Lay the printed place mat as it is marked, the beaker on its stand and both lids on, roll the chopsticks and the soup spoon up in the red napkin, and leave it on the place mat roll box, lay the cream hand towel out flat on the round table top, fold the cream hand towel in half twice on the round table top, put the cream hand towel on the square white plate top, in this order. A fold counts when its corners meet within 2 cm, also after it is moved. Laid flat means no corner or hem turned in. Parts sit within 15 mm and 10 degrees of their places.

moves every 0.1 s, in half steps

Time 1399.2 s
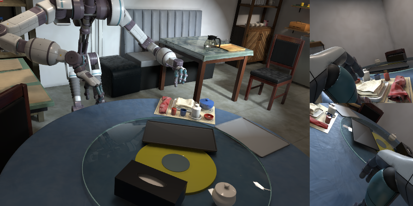C526 R424667602504600498585495448071t521513654i530604655m505604655e286596626 L558669703488566425465568565058t521481653i530403655m506403654e493638852

R495488510t500489500i500511500m500511500 L493486507503498501500t500511500i500489500m500489500
R493488512498502497500t500489500i500510500m500511500 L492486510503498501500t500511500i500489500m500489500
R493484512t500489500i500510500m500511500 L492482510504498502500t500511500i500489500m500489500
R492486513498502497500t500489500i500510500m500511500 L492484510504498502500t500511500i500489500m500489500
R494486513t501489499m500510500 L489484509504498502500t500511500i500489500m500489500
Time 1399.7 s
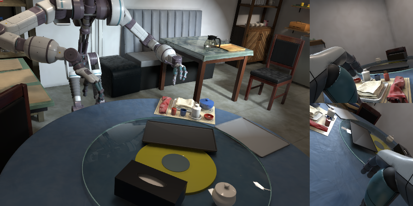C526 R423664604507600496584492447107t521494654i530622655m505622655e283595627 L556665705488568427463565566093t521498653i530385655m506385654e494631856

R493488514499502498500t501492498i500505500m500508500e489492502 L489484509503498501500t500511500m500489500
R494486513497502499500i500505499e489490502 L491482508503498501500t500511499i499490499m500490500
R493486514498502497500 L492484510504498502500t500508498i499492499m500492500
R494484513498502497500 L491482508504498502500i500495499
R492488513499502498500 L489486509504498502500
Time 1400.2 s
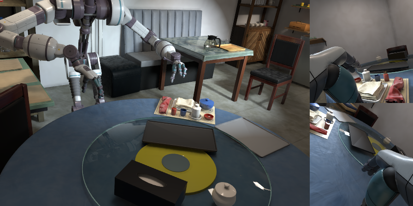C526 R421660608509599494583489446119t522487652i530629654m505630655e280594629 L553661708489570429461562568119t521514652i530370654m506371654e496623861

R494486513499502498500 L489484509503498501500
R494486513499502498500 L492482510503498501500
R494486513498502497500 L492482510504498502500
R494484513 L491482508504498502500
R492486513499502498500 L491484508504498502500
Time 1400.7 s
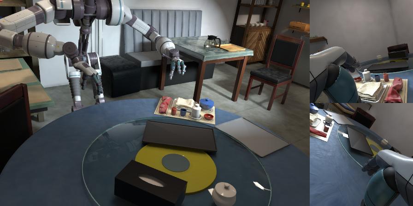C526 R420656611511599492582486445119t522486652i530629654m505630655e277593630 L551657710489572431459560569119t521514652i530372654m506370654e498615866

R492486513499502498500 L491484508504498502500
R493488514498502497500 L492484510504498502500
R494486513498502497500 L490484511503498501500
R494486513 L489482509503498501500
R493484512499502498500 L491482508504498502500
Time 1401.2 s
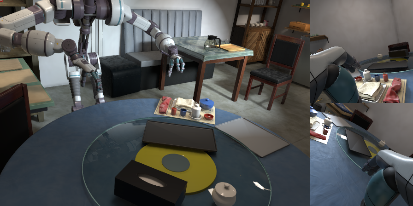C526 R418653614513599491581484443119t522486652i530629654m505630655e274592631 L548653713489574433457557570119t521514651i530372654m506370654e500606869

R494486513499502498500 L491484508504498502500
R494486513498502497500 L491484508504498502500
R494486513498502497500 L492484510504498499500
R493486514 L491482508504498499500
R493490512499502498500 L493486507503498501500
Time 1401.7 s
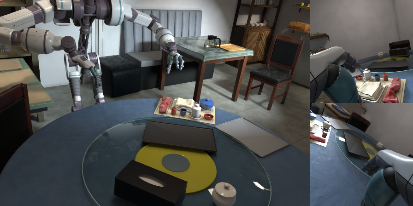C526 R417649618515598489579481442119t522486652i530629654m505630655e272591633 L546649715490576436455554571119t521514651i530372654m506370654e502594872

R495492508 L493488507
R497494507 L496492505501500502500
R498494504 L498494504
R498498501500502500500
R500500500
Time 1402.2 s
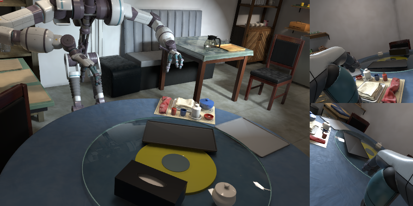C526 R416648619516598488579480442119t522486652i530629654m505630655e271591633 L545647716489576436454553571119t521514651i530372654m506370654e503590873

hold
hold
hold
hold
hold
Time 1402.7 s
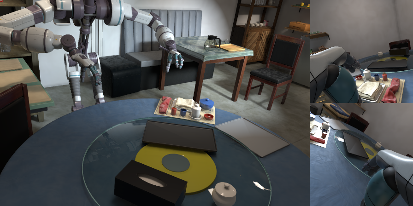C526 R416648619516598488578480441119t522486652i530629654m505630655e271591633 L545647716489576436454553571119t521514651i530372654m506370654e503590873

hold
hold
hold
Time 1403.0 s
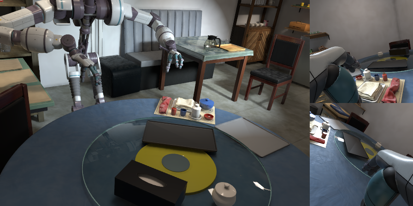C526 R416648619516598488578480441119t522486652i530629654m505630655e271591633 L545647716489576436454553571119t521514651i530372654m506370654e503590873

hold
hold
hold
hold
hold
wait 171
done
